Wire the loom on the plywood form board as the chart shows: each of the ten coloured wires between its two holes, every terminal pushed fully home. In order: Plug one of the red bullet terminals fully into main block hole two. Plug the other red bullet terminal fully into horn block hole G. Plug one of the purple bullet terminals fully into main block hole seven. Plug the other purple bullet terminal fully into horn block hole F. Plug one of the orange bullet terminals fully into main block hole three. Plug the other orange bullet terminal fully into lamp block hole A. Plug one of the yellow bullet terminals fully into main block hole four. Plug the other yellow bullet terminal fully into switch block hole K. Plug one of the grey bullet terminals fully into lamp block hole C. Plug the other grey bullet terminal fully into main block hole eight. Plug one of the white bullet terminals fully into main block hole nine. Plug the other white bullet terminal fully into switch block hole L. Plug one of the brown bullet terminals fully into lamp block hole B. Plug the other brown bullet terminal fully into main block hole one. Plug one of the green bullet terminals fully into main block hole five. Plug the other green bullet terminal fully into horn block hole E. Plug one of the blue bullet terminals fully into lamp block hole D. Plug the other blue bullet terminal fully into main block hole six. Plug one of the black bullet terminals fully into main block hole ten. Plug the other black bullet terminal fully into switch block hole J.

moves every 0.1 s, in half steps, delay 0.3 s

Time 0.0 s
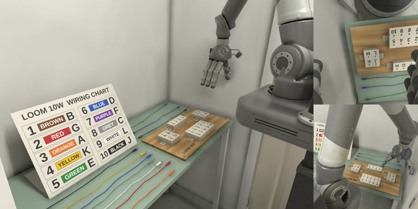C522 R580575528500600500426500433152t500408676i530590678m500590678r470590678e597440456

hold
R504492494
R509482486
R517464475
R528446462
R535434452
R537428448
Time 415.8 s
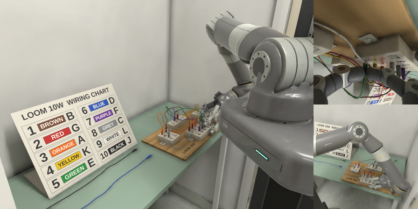C522 R559622509423564490516504401001t500485660i530595676m500509661r470595676e560510466

R498510498
R498512500
hold
Rt500527478m500465471r500499500
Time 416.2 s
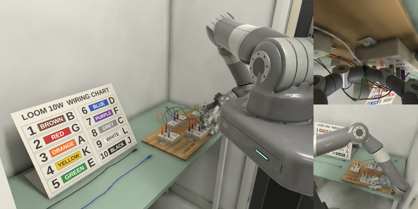C522 R560623509424564490516503401000t500485660i530595676m500508660r470595676e561511467

hold
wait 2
R498506500t500525481i500502499m500468476r500503499
R498502500t500514488i500510495m500483488r500514493
Rt500501495i500519490m500502499r500522487
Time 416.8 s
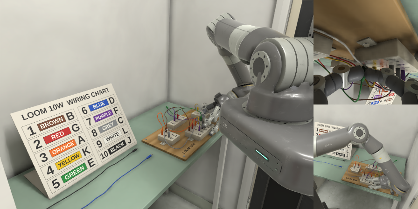C522 R560623509424564490515503401000t500485661i530595676m500508658r470594676e561511467

R498502500t500496497i500525484m500509501r500518489
R498498500t500496498i500522484m500511503r500516489
R494492500t500495499i500512491m500511503r500511491
R490486497t500498500i500506495m500509503r500509493
R488484495m500508502
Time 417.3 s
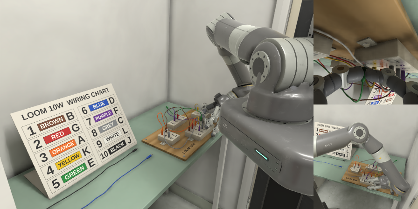C522 R559624509424564490516503401004t500484658i530616664m500511658r470614665e561511467

R488488495m500507502
R488492497
R490496497m500505502
R494498496m500504502
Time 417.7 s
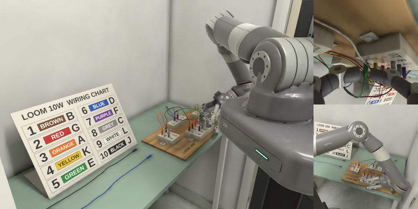C522 R558621509424564490516504401013t500480658i530625657m500517659r470625656e559508466

hold
Rm500503502
Rt500504500m500499501
Rt500505500m500496500
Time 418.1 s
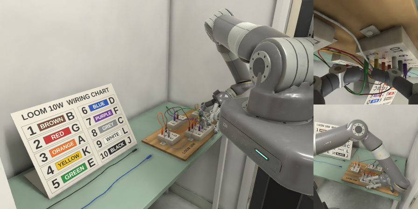C522 R557620509424564490516504401015t500480658i530625657m500519660r470625657e559508466

Rm500495500
Rt500504500m500495500
Rt500503500m500495500
Rt500503500m500495500
Rt500498500m500495500
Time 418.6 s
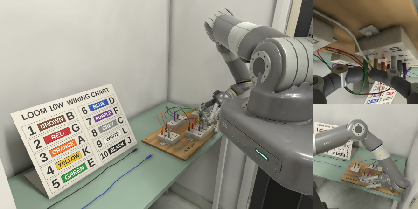C522 R557620508424564490516504401007t500485658i530625657m500515660r470625657e559508466

R498500500500500500500t500499500m500499500
Rt500506496i500498502m500489494r500498502
Rt500514492i500494505m500480486r500494505
Rt500519488i500491508m500472479r500491508
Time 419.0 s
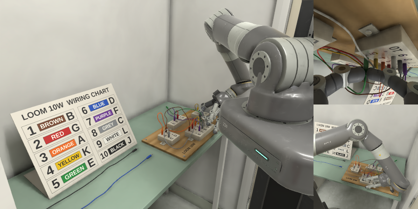C522 R557620508424564490516504401002t500486658i530625657m500511660r470625657e558508466

R498502498i500492507r500492507
R496504498i500492506r500492506
R496508498t500519487i500492506m500471478r500492506
R496510498i500493505r500493505
